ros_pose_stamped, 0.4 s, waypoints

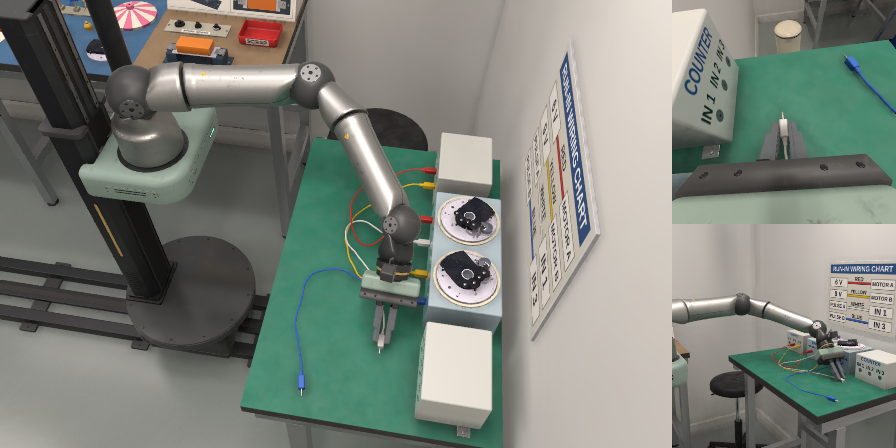R 629 -366 17, -4 -71 -71, -100 5 0, 12. Camera 616 -885 1042, -9 60 -79, 99 16 0
pose: {position: {x: 0.6292, y: -0.3660, z: 0.0165}, orientation: {x: 0.637, y: -0.669, z: 0.264, w: 0.278}}
gripper: {position: 0.0117}

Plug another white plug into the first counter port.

pose: {position: {x: 0.6338, y: -0.3695, z: 0.0553}, orientation: {x: 0.703, y: -0.599, z: 0.291, w: 0.249}}
gripper: {position: 0.0000}
